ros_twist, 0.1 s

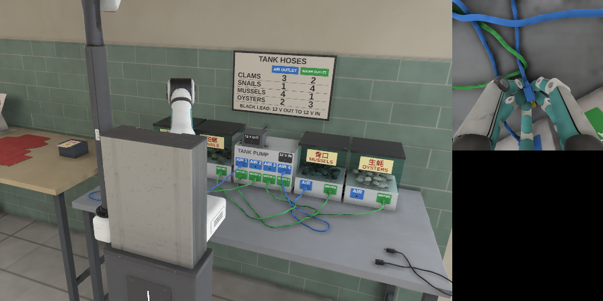R 610 289 18, 0 0 -100, 100 -7 0, 20, tips 0 -21 148, 19 -3 147, 9 17 148, -10 10 146, -7 -3 143. Base. Camera -838 -469 751, 88 32 -34, 35 -94 2

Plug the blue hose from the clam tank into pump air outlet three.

twist: {linear: {x: 0.033, y: -0.013, z: -0.005}, angular: {x: 0.00, y: 0.00, z: 0.00}}
gripper: {position: 0.006}
thumb: {thumb_x: 0.000, thumb_y: -0.044, thumb_z: 0.032}
index: {index_x: 0.041, index_y: -0.001, index_z: 0.041}
middle: {middle_x: 0.032, middle_y: 0.050, middle_z: 0.042}
ring: {ring_x: -0.022, ring_y: 0.031, ring_z: 0.032}
little: {little_x: -0.023, little_y: -0.003, little_z: 0.013}
cmd_vel: {linear: {x: 0.000, y: 0.000}, angular: {z: 0.00}}
